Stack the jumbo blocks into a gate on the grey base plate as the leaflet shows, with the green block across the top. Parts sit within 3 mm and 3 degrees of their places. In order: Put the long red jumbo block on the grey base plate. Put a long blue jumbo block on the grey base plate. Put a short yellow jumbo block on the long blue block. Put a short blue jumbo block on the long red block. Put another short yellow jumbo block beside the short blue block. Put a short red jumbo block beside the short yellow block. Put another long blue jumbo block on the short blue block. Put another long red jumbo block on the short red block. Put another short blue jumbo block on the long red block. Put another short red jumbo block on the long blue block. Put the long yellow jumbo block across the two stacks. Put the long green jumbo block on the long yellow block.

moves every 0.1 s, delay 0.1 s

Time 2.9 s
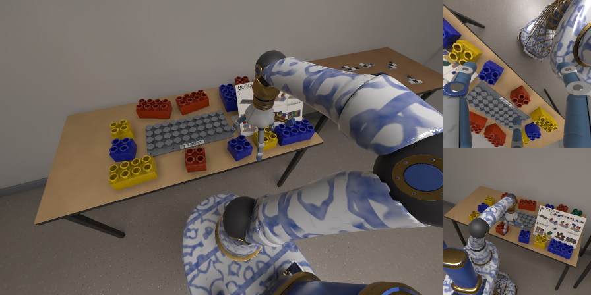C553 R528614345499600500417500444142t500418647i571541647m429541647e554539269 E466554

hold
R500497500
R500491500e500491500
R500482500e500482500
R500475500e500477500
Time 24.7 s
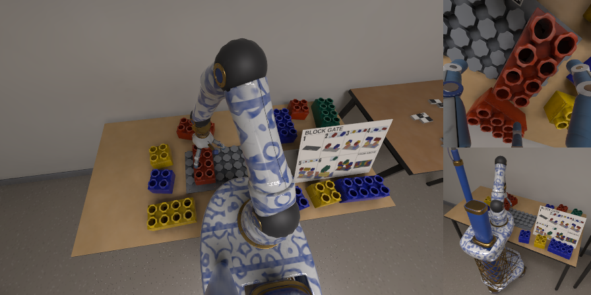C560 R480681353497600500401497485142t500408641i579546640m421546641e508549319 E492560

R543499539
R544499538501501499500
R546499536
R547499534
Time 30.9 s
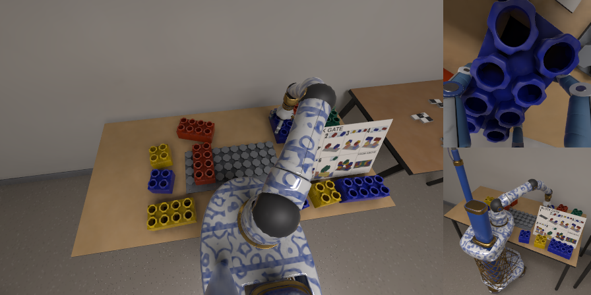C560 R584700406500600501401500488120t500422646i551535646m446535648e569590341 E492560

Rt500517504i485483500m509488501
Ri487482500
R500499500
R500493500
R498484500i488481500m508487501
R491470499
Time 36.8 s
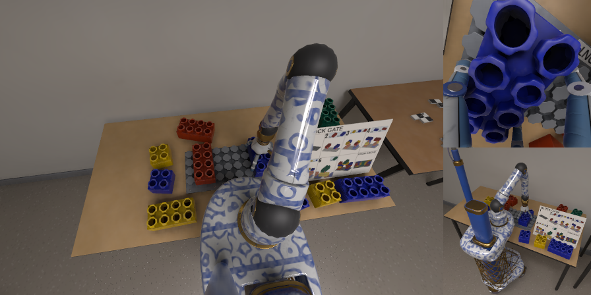C560 R545699353499600500401499485142t500411644i573542646m430541647e547557331 E492560

Rt500503500
Rt500503501
R500498500t500504503
R500491500m499500499
R501482499
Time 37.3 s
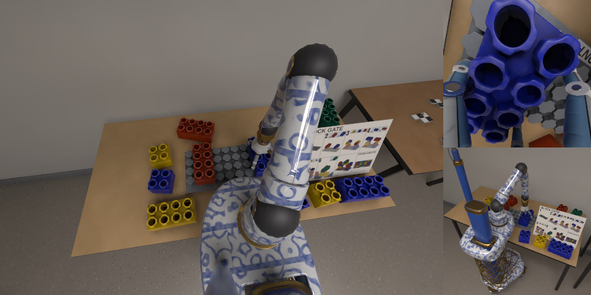C560 R545698353499600500401499485142t500416645i571541647m430541647e547557331 E492560

R502468498
R504457495499503500500
R512454487499509500500
R521458478499514501500
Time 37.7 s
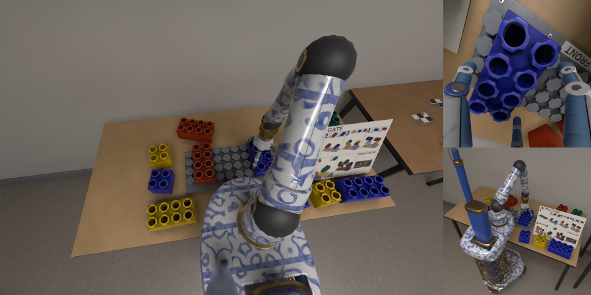C560 R546686352499600501401499487142t500418647i571541647m429541646e549548322 E492560

R527465474500517501500
R529470473499518500500
R529472473499519500500
R530473473499519500500
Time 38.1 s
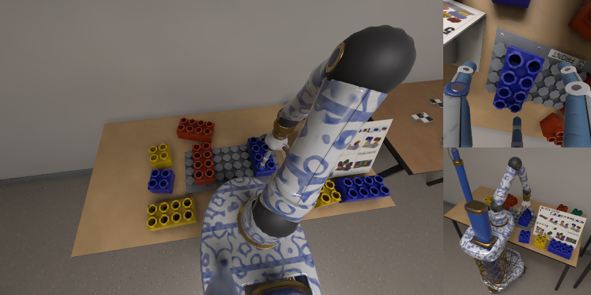C560 R556671342499600501400499509142t500418647i571541647m429541646e551536304 E492560

R531473473499519500500
R532473475499519500500
R532475476499519500500
R533477477499519500500
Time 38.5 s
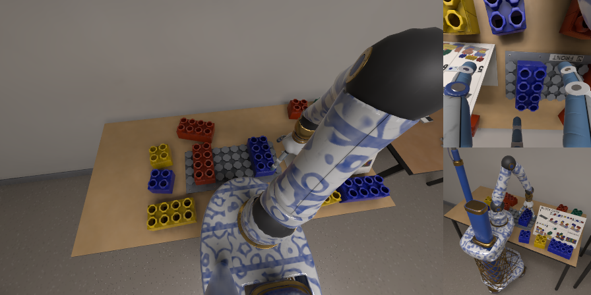C560 R571658330499600501408499539142t500418647i571541647m429541646e548529286 E492560

R533484478499519500500
R534493479499519499500
R535505480499519499500
R535515481499519499500
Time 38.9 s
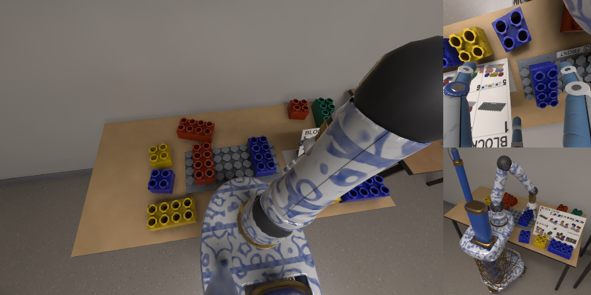C560 R583653322499600501420499560142t500418647i571541647m429541646e548529282 E492560

R535523482499519499500
R535526483500519499500
R536528483500519499500
R537529484500519499500
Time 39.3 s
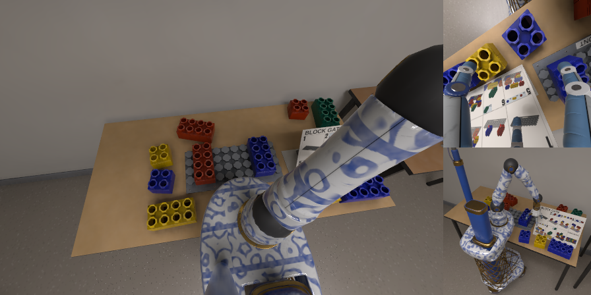C560 R598661315499600500439499580142t500418647i571541647m429541646e559532286 E492560

R537530485500519499500
R536530486500518499500
R531529489500515499500
R525527492500512499500
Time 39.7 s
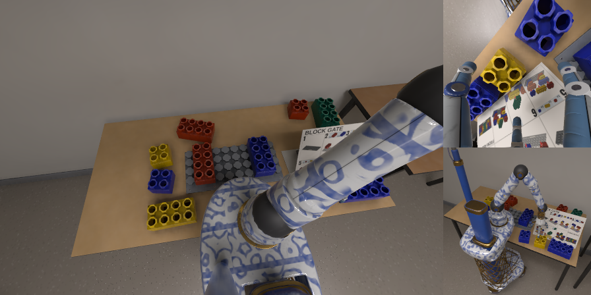C560 R613673308499600500463499593142t500418647i571541647m429541646e575541291 E492560

R516520495500508499500
R509513498500504499500
R503506499500502499500
R501502500
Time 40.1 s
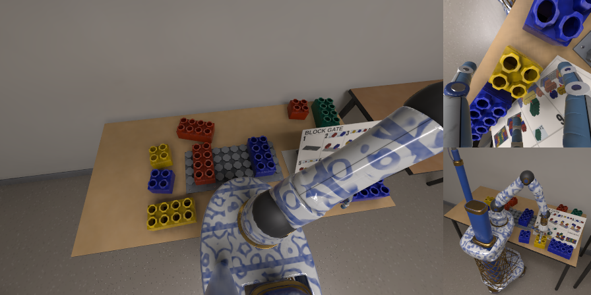C560 R621683306500600500475500597142t500418647i571541647m429541646e584548293 E492560

hold
hold
R500509500t500505500i496497500m505497501
R500519500
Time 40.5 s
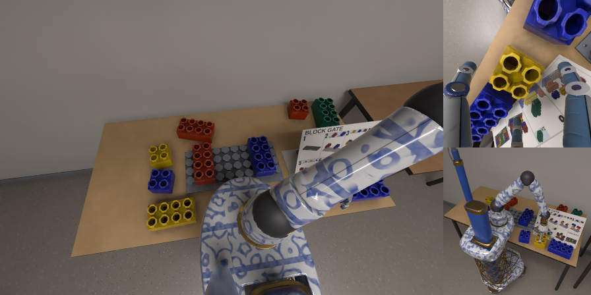C560 R621683306500600500476500597142t500418647i571541647m429541646e584548293 E492560

R500527500m505497500
R500529500t500503499i497499499m503498499
R500528500t500503499i497498499m503498499
R500525500t500503500i497498500m504498500
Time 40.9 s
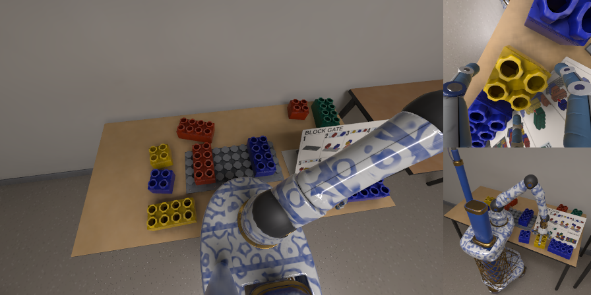C560 R621693306500600500476500597136t500423647i566538647m435537647e591555295 E492560

R499518500t500503500i496498500m505498500
R499512500t500504500i496498500m505498500
Ri496498500m504498500
R500502500t500503500i496498500m504497500
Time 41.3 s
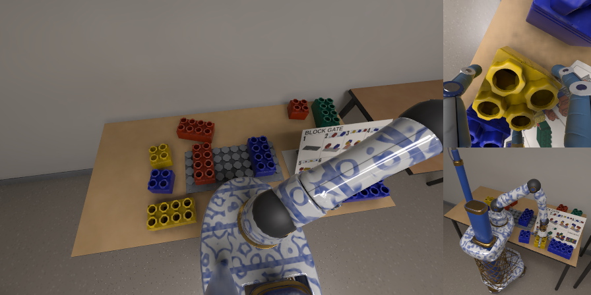C560 R621701306500600500476500597124t500428647i561535647m441535647e595562296 E492560

Rt500503500i496498500m504497500
Rt500503500i496498500m504497500
Rt500504500i499500500m501500500
Rt500504500i501500500
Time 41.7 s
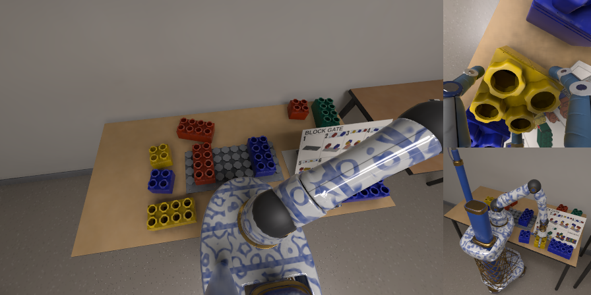C560 R621702306500600500476500597118t500432647i558533647m443532646e596562296 E492560

Rt500504500
Rt500503500
Rt500503500
Rt500503500
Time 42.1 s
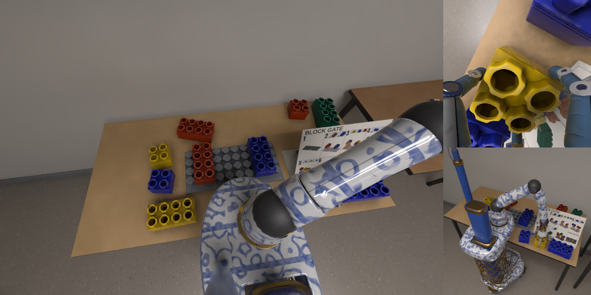C560 R621702306500600500476500597115t500437646i559533647m443533646e595562296 E492560

hold
Rt500499501i496499501m504498501
Rt500505501i489494501m511493501
Rt500511501i482490502m518489501
Rt500513500i480489501m520489500
hold
Ri481491501
Rt500512500
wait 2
R499492500
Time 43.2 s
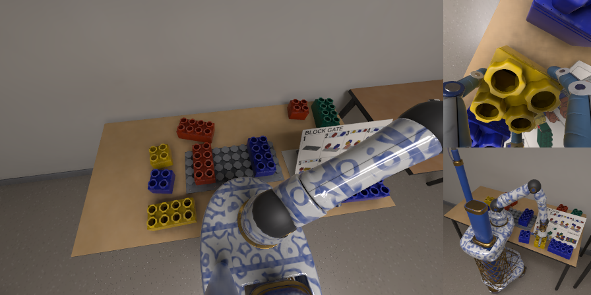C560 R621702306500600500476500597110t500439647i557532647m445531647e596562296 E492560

R498482500
R493467501
R488455503
R481449506500501500500
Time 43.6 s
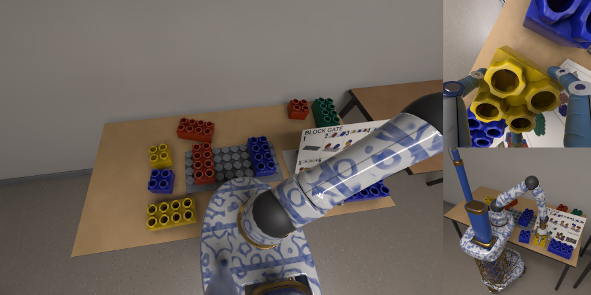C560 R619692306500600500476500597110t500439647i557532647m445531647e591556295 E492560

R475450508
R468454511m520491500
R462458514499501501500
R458463517
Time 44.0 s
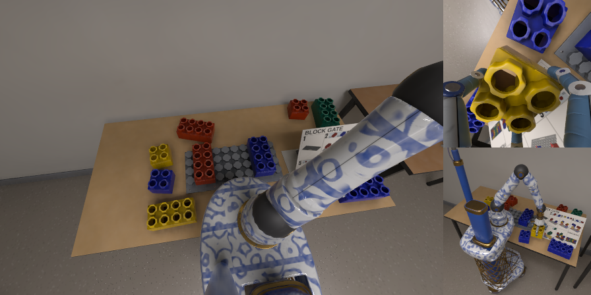C560 R608672310501600501477500597110t500439647i557532647m445531647e573540292 E492560

R457466520500501501500
R457467522500501501500
R457468524500502501500
R457471528
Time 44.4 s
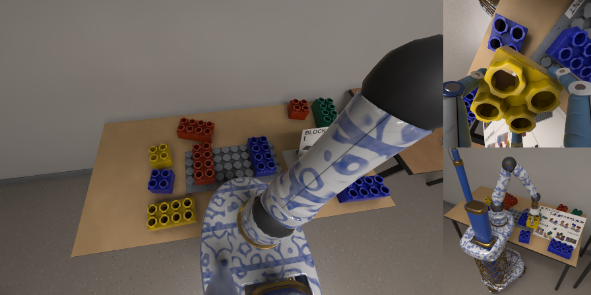C560 R590657318501600500479500598110t500439647i557532647m446531647e553531287 E492560

R458477532500501501500
R459489537500501501500
R459501540500501501500
R462512543500501501500
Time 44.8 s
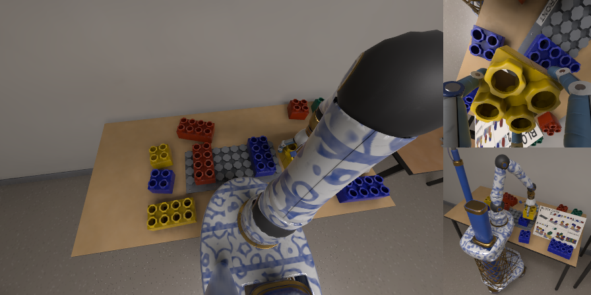C560 R570651333501600500481500598110t500439647i557532647m446531647e542528285 E492560

R465519544501501501500
R468524545501502501500
R470525545i480492501m520492500
R474526546501501501500
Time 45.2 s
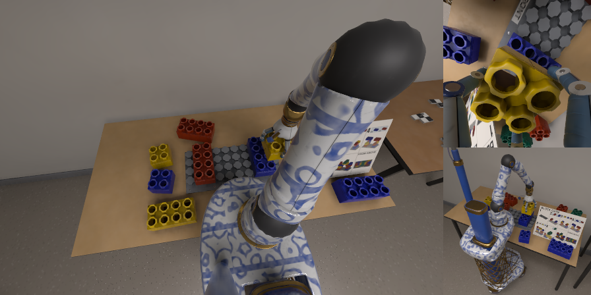C560 R558658349501600500484501599110t500439647i557532647m446531647e543532297 E492560

R477527545501501501500
R483529536
R488529524
R494524513
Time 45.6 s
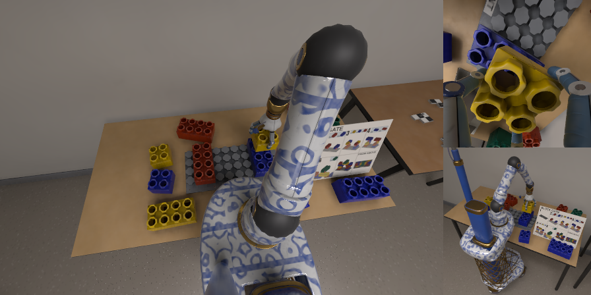C560 R550670365500600499485501599110t500440647i557532647m446531647e543541314 E492560

R497516506
R499508502
hold
hold
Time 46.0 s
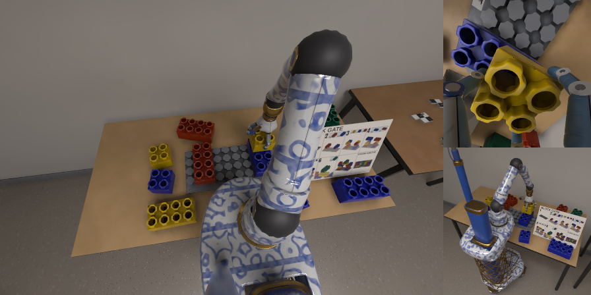C560 R549676367500600500485500599110t500440647i557532647m446531647e543546321 E492560

hold
R500500501
R501503501
R501505501
R501505501
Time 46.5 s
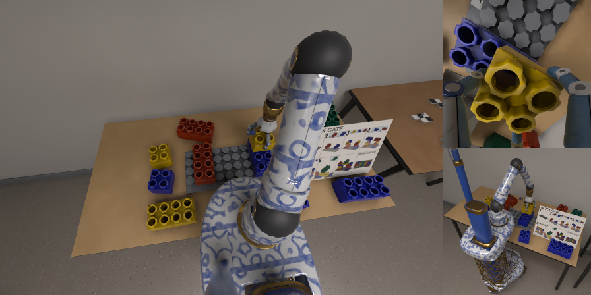C560 R549677368500600500485500599110t500440647i557532647m446531647e543546322 E492560

R501505501
R500505500
R500505500
R500505500
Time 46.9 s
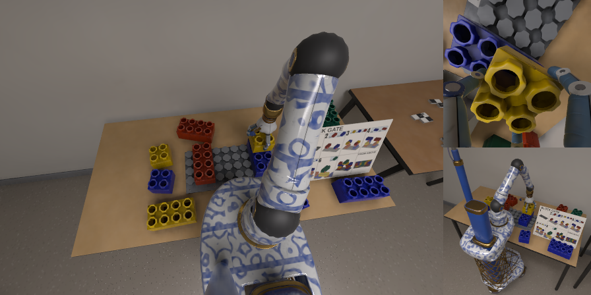C560 R549679368500600500485500599110t500440647i557532647m446531647e544548324 E492560

R500506500
R500506500
R500506500
R500505500
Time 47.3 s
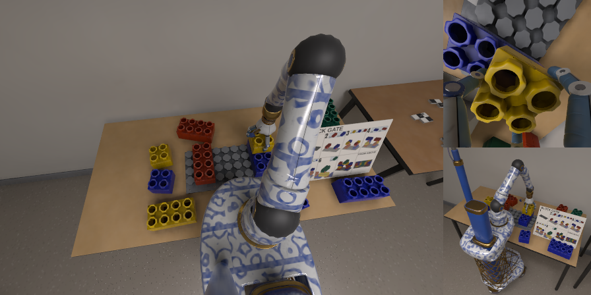C560 R549682368500600500485500599110t500440647i557532647m446531647e544550325 E492560

R500505500
hold
R500499500i479493501m521492500
hold
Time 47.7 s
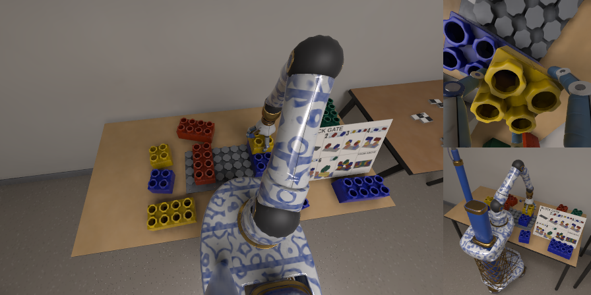C560 R549683368500600500485500599110t500440647i557532647m446531647e544550326 E492560

R500500500
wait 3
R500501500t500509500i482493501m518494500
R500502500t500504500i493497501m507497501
R500502500500501500500t500499500i501500500m499500500
Rt500499500i501501500m499500500
Rt500498500i501501500m499501500
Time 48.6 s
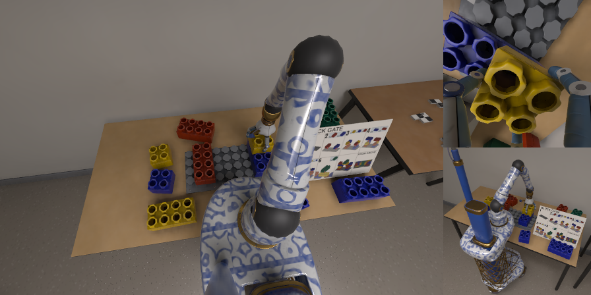C560 R549683368500600500485500599113t500439647i559533647m444532647e544551326 E492560

Rt500498500i501502500m499501500
Rt500495500i503503500m496503500
Rt500488500i509506500m491506500
Rt500486500i511507500m489507500
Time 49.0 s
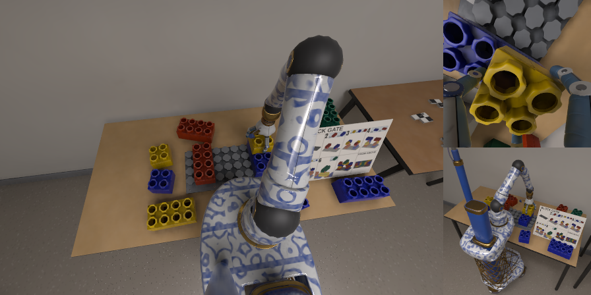C560 R549683368500600500486500599123t500433647i563536647m440535647e544551326 E492560

Ri507504500
Rt500494500i501501500m496502500
R500495500i498499500
R500487500
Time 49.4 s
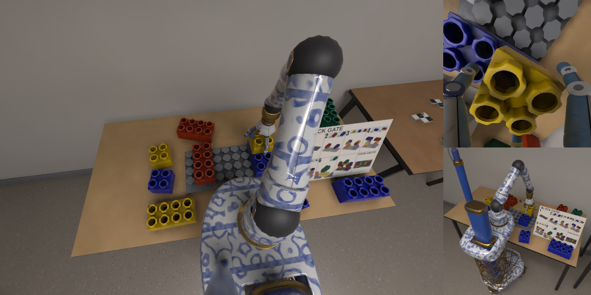C560 R549683368500600500486500599142t500421647i569540647m432540647e544550326 E492560

R500474499
R499460499
R490456496
R474463490500501500500
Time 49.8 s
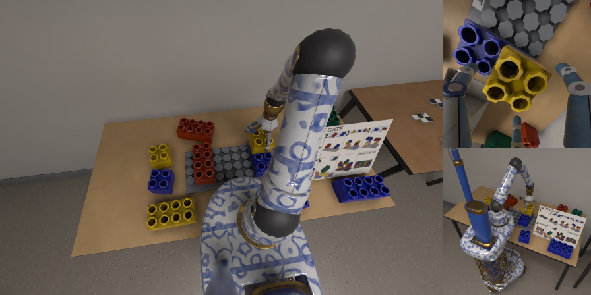C560 R549671368500600501486499599142t500421647i568539647m432539647e543545320 E492560

R460475486
R452488482499502500500
R448497481499502500500
R447500480500502500500
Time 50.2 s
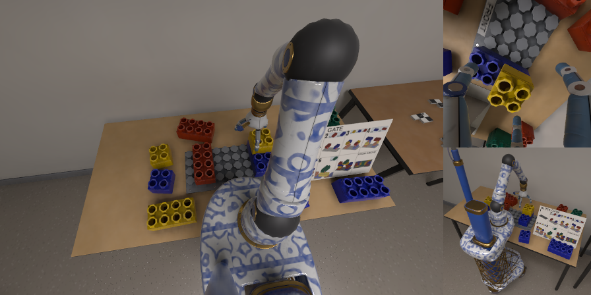C560 R529662360500600501488499599142t500421647i568539647m432539647e532536308 E492560

R447501480500502501500
R448502480499502501500
R448505481499502501500
R447507480500502500500
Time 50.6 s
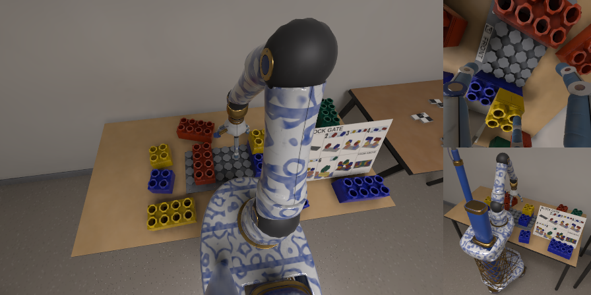C560 R510663353500600500491500600142t500421647i568539647m432539647e525535305 E492560

R448508480500502500500
R448508480500502501500
R448508481500502501500
R448509480500502501500
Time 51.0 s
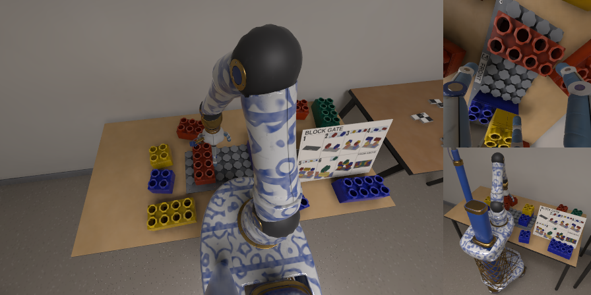C560 R485667343500600501494499600142t500421647i568539647m432539647e512537304 E492560

R447509480500502501500
R448508481500502501500
R448508481500502501500
R448508481500502501500
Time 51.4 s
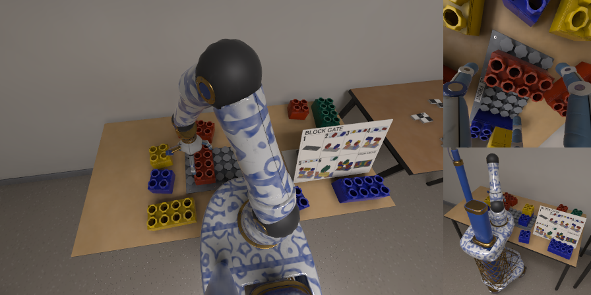C560 R466670336500600501497499600142t500421647i568539647m432539647e502540303 E492560

R448509480
R448509480500502501500
R448509481
R449509481500502501500
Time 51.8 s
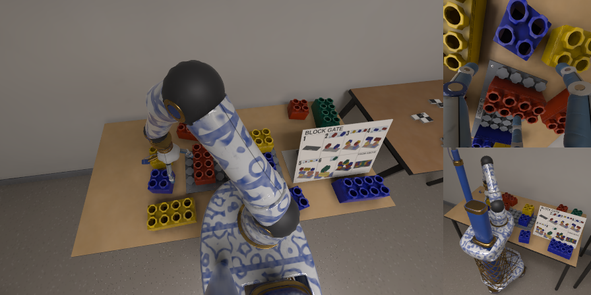C560 R442674327500600500501500600142t500421647i568539647m432539647e486548300 E492560

R454512483
R464517486500501501500
R476518491
R488515496
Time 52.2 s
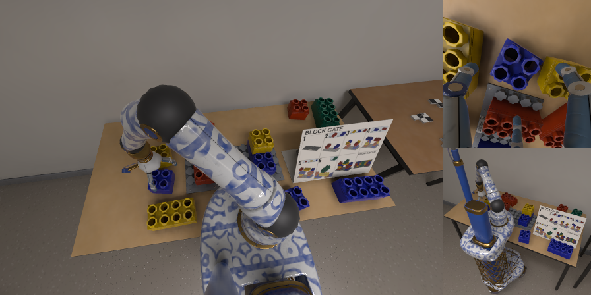C560 R427680321500600500502500600142t500421647i568539647m432539647e477555298 E492560

R496509498
R499504500
hold
R500500501500501500500
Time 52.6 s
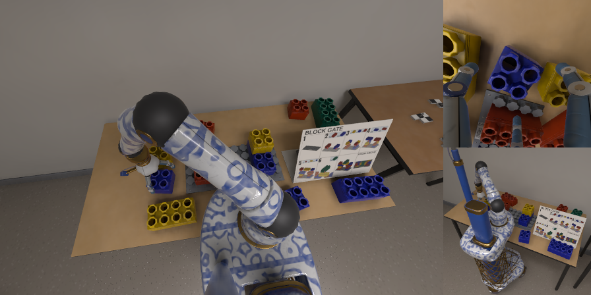C560 R425683320500600500502500600142t500421647i568539647m432539647e473559298 E492560

hold
hold
R501508499t500505500i496498500m504498500
R502518498
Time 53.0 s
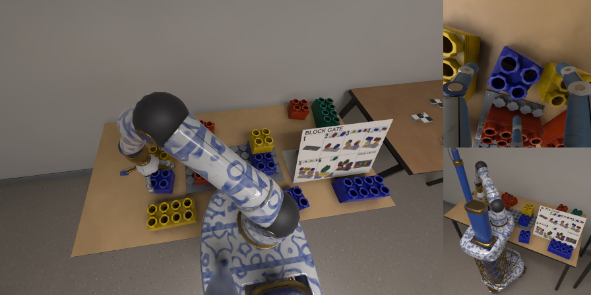C560 R425684320500600500503500600140t500422647i567539647m432539647e473559298 E492560

R501526498500499500500i496498500m504498500
R501529499t500503500i497498500m504498500
R501528500i496498500m504498500
R500524500i497498500m504498500
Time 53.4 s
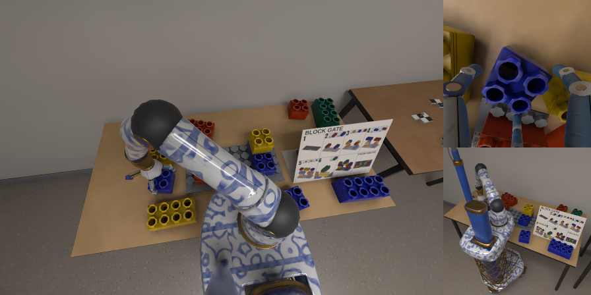C560 R425694320500600500502500600130t500427647i563537647m437536647e469565300 E492560

R499517500t500502500i497498500m503498500
R500512500t500503500i497498500m503498500
Ri497498500m503498500
Rt500503500i497498500m503498500
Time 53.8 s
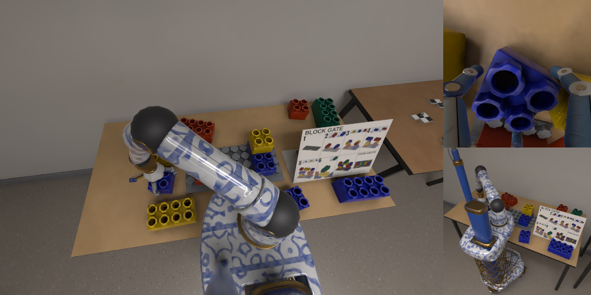C560 R425701320500600500502500600120t500430647i558534647m442534647e466571301 E492560

Rt500503500i497498500m504498500
Rt500503499i501500500m499500500
Rt500503499i501501500m499501500
Rt500503500m499501500
Rt500503500
Rt500503500
Rt500503500
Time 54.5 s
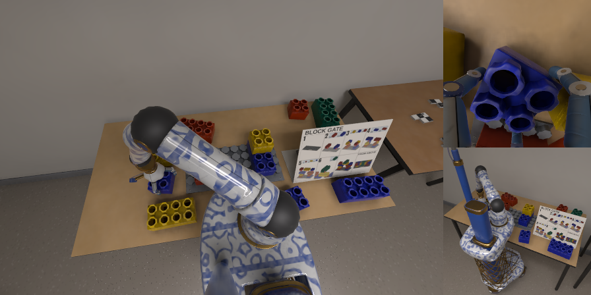C560 R425701320500600500502500600116t500437647i559534647m442533647e466571301 E492560

hold
Rt500502500
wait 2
Rt500499500i497498500m504498500
Rt500505500i489494501m511494501
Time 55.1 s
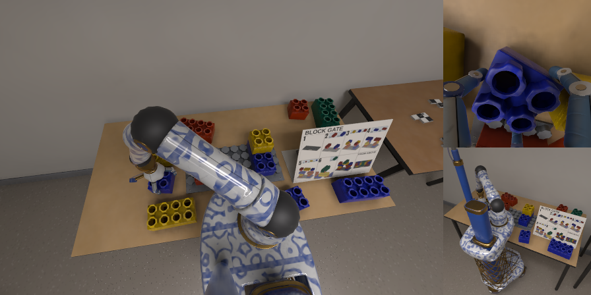C560 R425701320500600500502500600114t500438647i558533647m443533647e466571301 E492560

Rt500511500i482490501m518490501
Rt500513500i481490501m519489501
Rm518490501
R501499500
R502493500m518491501
R504484501
R511472503500499500500
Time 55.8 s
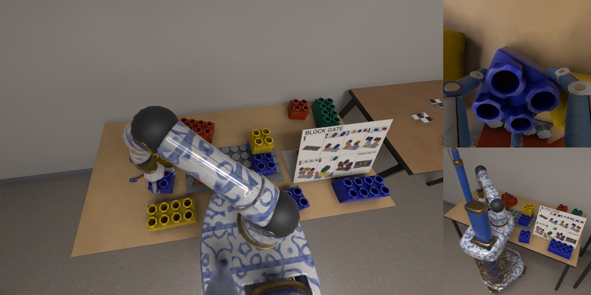C560 R426699320500600500502500600109t500440647i556531647m444531647e468568301 E492560

R519462506
R528459509500498500500
R534461512500497500500
R537464516500497499500
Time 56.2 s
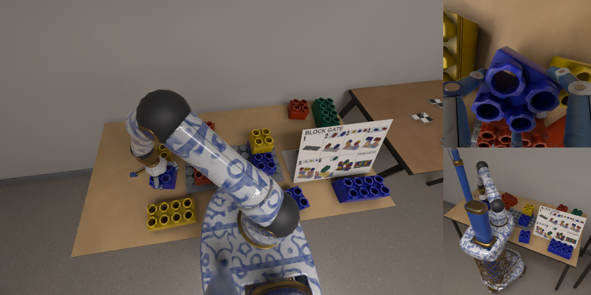C560 R433686322499600500500500600109t500440647i556531647m444531647e476557300 E492560

R539467519500497499500
R540475523500496499500
R542482528500496499500
R542489533499496499500
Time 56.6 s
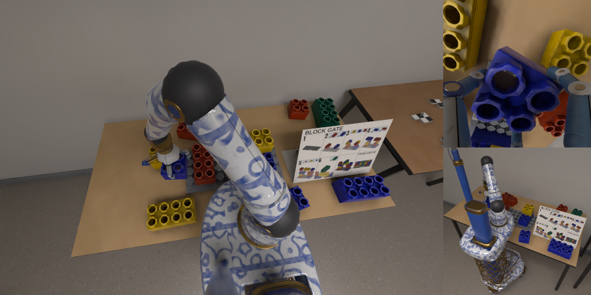C560 R448673330499600501495499600109t500440647i556531647m444531647e490546302 E492560

R540492536499496499500
R537495538500496499500
R533497539500496500500m518492501
R526505533500497500500
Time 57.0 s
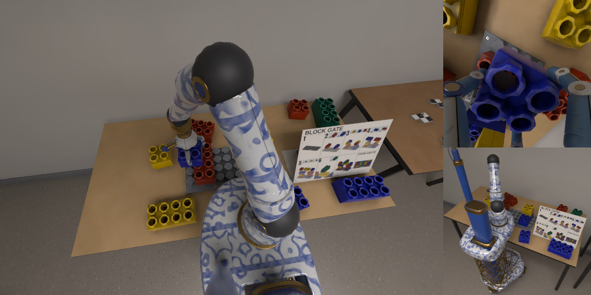C560 R467669347499600500489500599109t500440647i556531647m444531647e503544310 E492560

R518513526500498499500
R510515515501499499500
R505512507501499500500
R502506502
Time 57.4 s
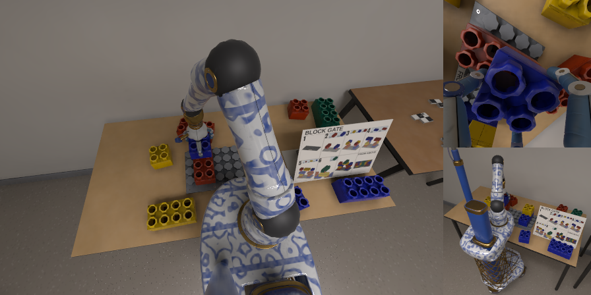C560 R473674356500600500486500599109t500440647i556531647m444531647e504547315 E492560

hold
hold
hold
hold
